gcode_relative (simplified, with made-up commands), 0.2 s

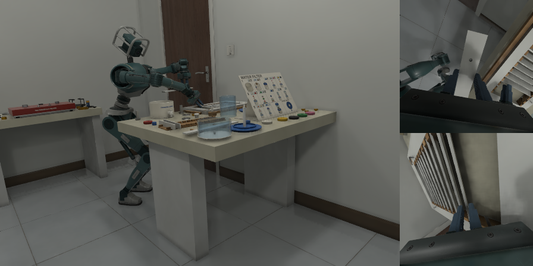R 562 30 778, 46 54 -71, -46 -54 -71, 13. L 400 201 912, 0 0 -100, 91 -42 0, 35. Base. Camera 944 -2128 1055, -18 96 -22, 98 17 -6

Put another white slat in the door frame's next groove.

T1 G91 G1 X-10.2 Y-18.1 Z28.1 A-0.1 B0.7 C0.1 S12.7
T2 G91 G1 X0.0 Y0.0 Z0.0 A0.0 B0.0 C0.0 S0.0
